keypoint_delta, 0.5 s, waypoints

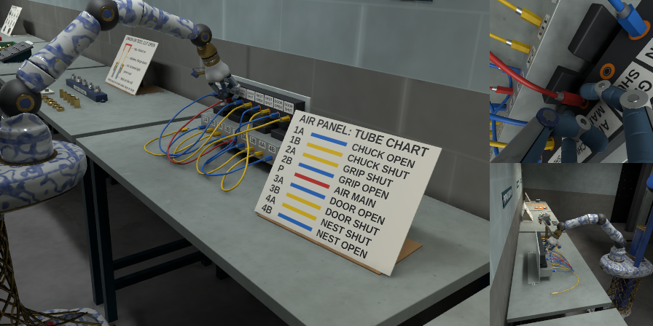R -50 414 1731, 37 89 26, 72 -45 52, 33, tips 0 29 103, 22 8 143, -21 8 143. Base. Camera 609, 1 36 93, 100 -2 0

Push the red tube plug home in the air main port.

R499500500504498502497503497t500500499i495501504m504501503 B500500500
